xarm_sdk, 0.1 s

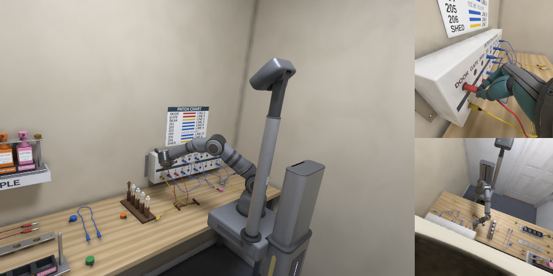R 629 136 189, 70 -1 -71, -2 -100 0, 0, tips 10 32 105, 14 45 106, 5 36 55. Base. Camera -510 926 777, 69 -68 -26, -68 -73 11
arm.set_servo_cartesian([629.1, 135.7, 189.1, 180.0, -44.8, -0.9])
arm.set_gripper_position(0)
arm.move_thumb(10.3, 32.3, 105.1)
arm.move_index(13.6, 45.2, 106.0)
arm.move_middle(5.5, 36.3, 55.2)
base.move(0.0, 0.0, 0.0)

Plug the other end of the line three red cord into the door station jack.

arm.set_servo_cartesian([640.6, 136.6, 188.6, 180.1, -44.9, -0.7])
arm.set_gripper_position(4)
arm.move_thumb(14.7, 53.7, 97.1)
arm.move_index(17.7, 23.9, 96.9)
arm.move_middle(5.5, 36.4, 53.5)
base.move(0.3, 0.0, 0.0)
